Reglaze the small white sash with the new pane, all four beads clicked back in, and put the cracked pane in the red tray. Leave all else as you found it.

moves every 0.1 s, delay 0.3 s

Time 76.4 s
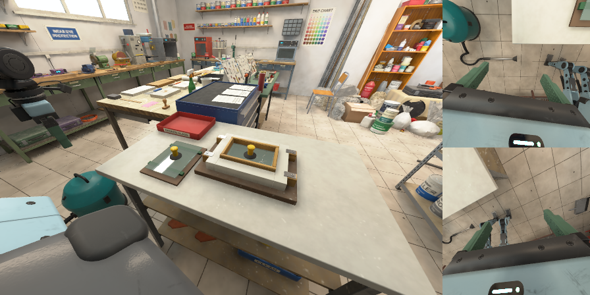C536 R617560241500600500582500443110e615504164 L370566349500600499582500443110e367514272

hold
B502502499
B506508495
B511515490
B516522486
B520527483
B523531481
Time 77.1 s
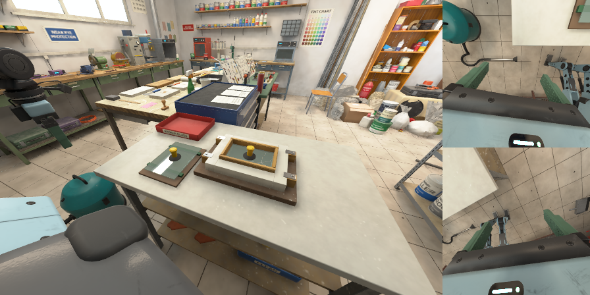C535 R617560241500600500582500443110e615504164 L370566349500600500582500443110e366514272

B524532479
B523531480
B521528482
B518524484
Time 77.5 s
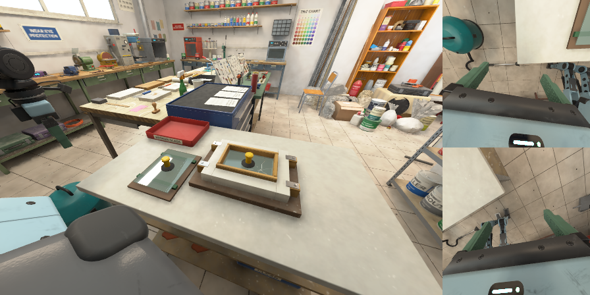C536 R617560241500600500582500443110e616504163 L370566349500600500582500443110e367514269

B514518488
B509511493
hold
hold
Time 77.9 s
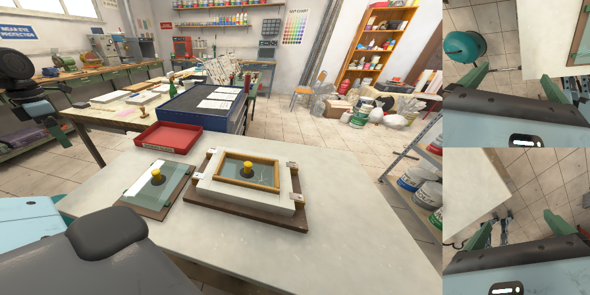C536 R617560241500600500582500443110e615504163 L370566349500600499582499443110e367514270

hold
hold
hold
hold
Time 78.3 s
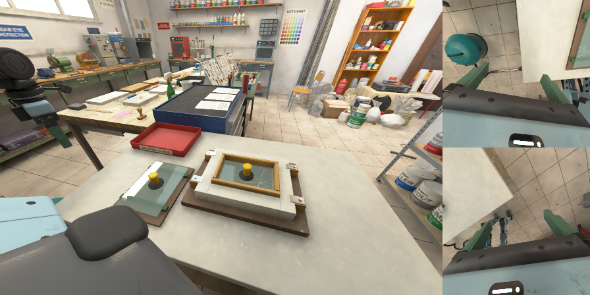C536 R617560241500600500582500443110e615504164 L370566349500600499582500443110e366514273

hold
hold
L501501500
L504503501500500499500
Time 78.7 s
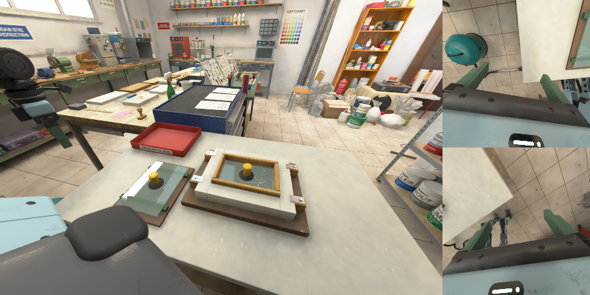C536 R617560241500600500582500443110e615504164 L370566349500600499582500443110e367514272

L509505502500501498500
L515509503499502496500e497511504
L522512504499503495500e496516507
L529514505499504494500e496518509
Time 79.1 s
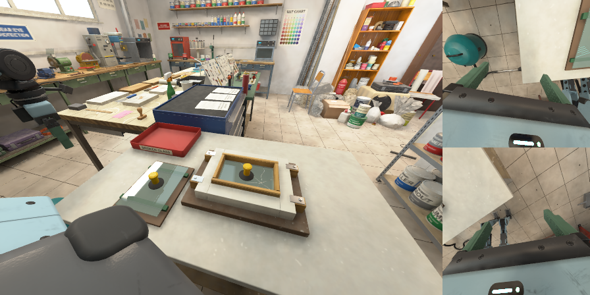C536 R617560241500600500582500443110e615504164 L372567349501600499582498443110e366515273

L535515505499505493500e497520511
L543515506500506491500e498522514
L550514505500507491500e499525516
L556511504500509491500e502526522
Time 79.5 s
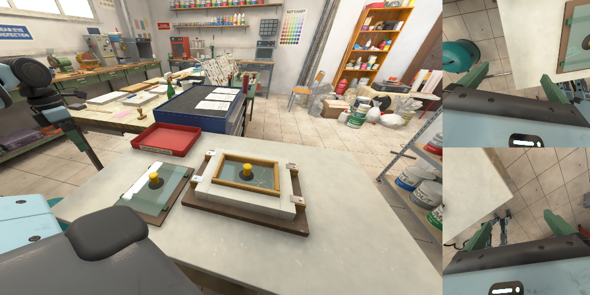C536 R617560241500600500582500443110e615504164 L382572351509600498579492439110e365520275

L563509504499511490500e505525524
L568505503499512490500e510524530
L570504500499513492500e514527534
L568503499500513493500e518522535
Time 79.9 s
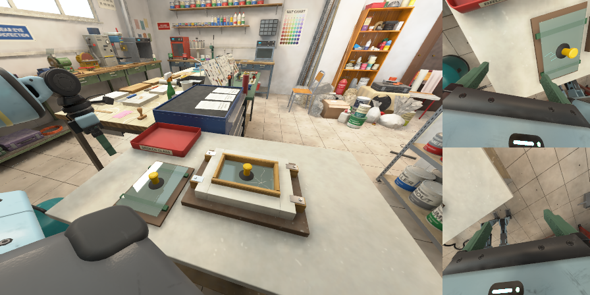C536 R617560241500600500582500443110e615504164 L405578353522597496569482430110e365531283

L568501498500514494500e523516536
L567500495499515496500e528514538
L566497492500516497500e531511538
L564495490501516498500e534505536
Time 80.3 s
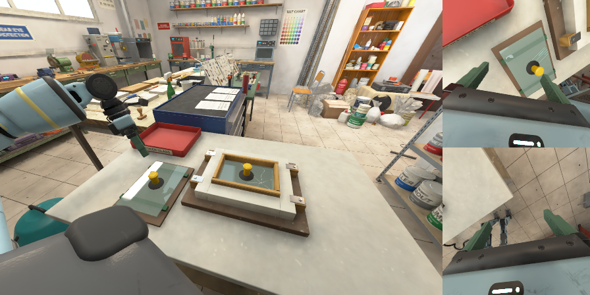C536 R617560241500600500582500443110e615504164 L435579354532594489551474418110e371541297

L562494488501515500500e537499534
L559494486502515501500e541496532
L555493484503515502500e542493528
L551492482504515503500e542489524
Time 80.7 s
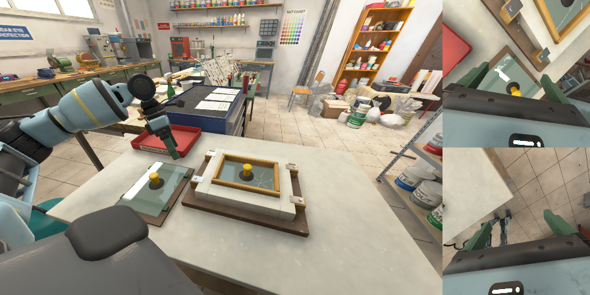C536 R617561241500600500582500443110e615504164 L467578349530593481526473407110e389546317

L548492480505515504500e543486521
L543493480505513504500e540484516
L538492480506512504500e539482513
L534492480506511505500e538481508
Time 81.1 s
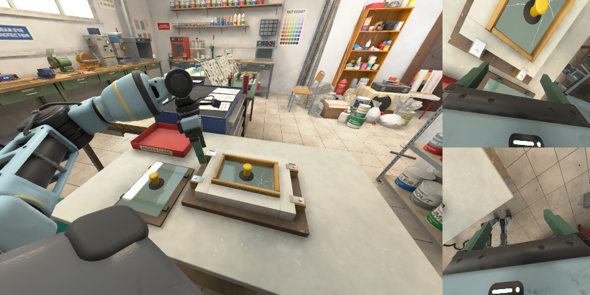C536 R617560241500600500582500443110e615504164 L488575343522596480508478403110e403543326

L530493481506510505500e536481506
L527492482507509504500e532481503
L523494484507508504500e529483501
L518495485506507504500e525486500
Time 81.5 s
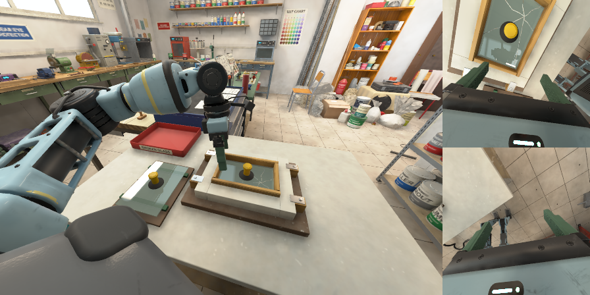C536 R617560241500600500582500443110e615504164 L505571333511599487490488401110e424533333

L515496488505506504500e522487499
L512498490504505503500e518488498
L509498492504504502500e515491498
L506498494503502502500e510492498
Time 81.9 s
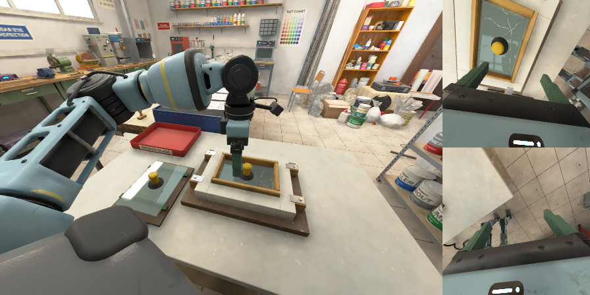C536 R617560241500600500582500443110e615504164 L513569327504600495480496402110e433527333

L504498497501501501500
hold
L500500500
hold
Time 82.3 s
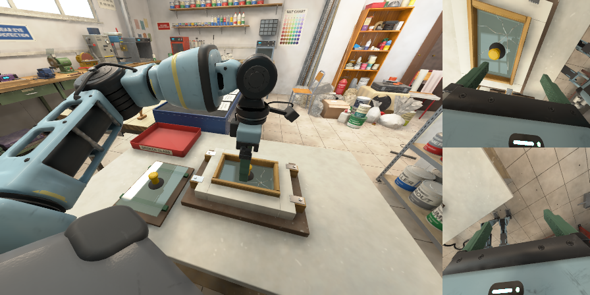C536 R617560241500600500582500443110e615504164 L517568324500600500476500403110e441523332

hold
L500510499501501500460
L500521497501501500460
L500529497500501500460
L500533498500501500460
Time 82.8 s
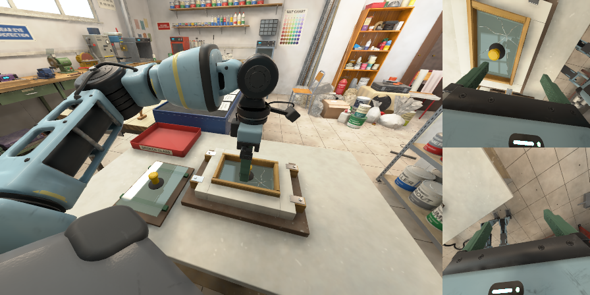C536 R617560241500600500582500443110e615504164 L517568324500600500475500403110e441523332

L499534499500501500460
L500532499500500500471e500511502
L500525500e500509502
L500517500e500508502
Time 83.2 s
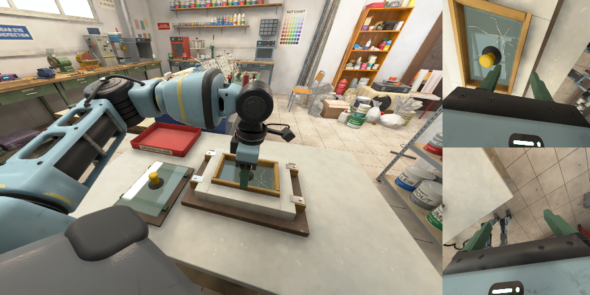C536 R617560241500600500582500443110e615504164 L517583323500600500473500404047e440530334

L500508500
hold
hold
L500500500500500500468
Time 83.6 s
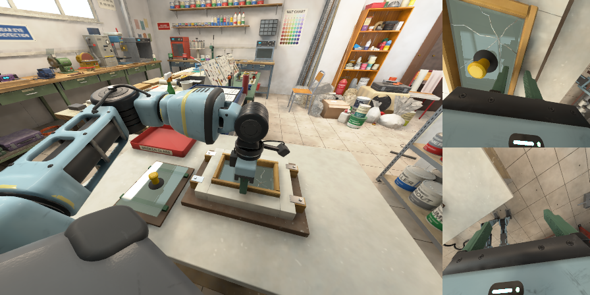C536 R617560241500600500582500443110e615504164 L517591323500600500474500404032e440533335

hold
hold
hold
hold
hold
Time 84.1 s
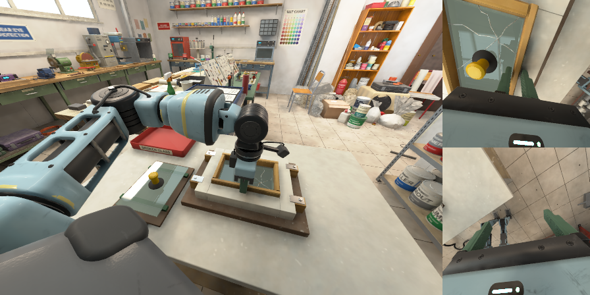C536 R617560241500600500582500443110e615504164 L517592323500600500474500404012e440533335

L500497500
L500493500
L500488499
L500488499
L499490496
L497495490
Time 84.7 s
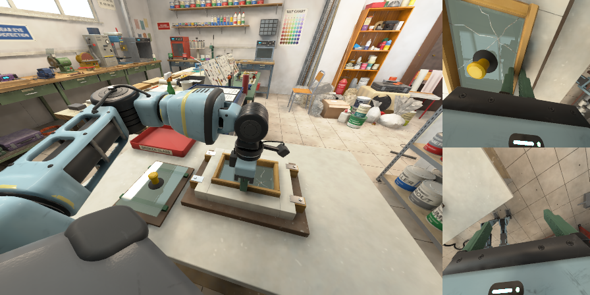C536 R617560241500600500582500443110e615504164 L517590323500600500474500404011e440532334

L496500487
L497503489
L498504493
L499506497
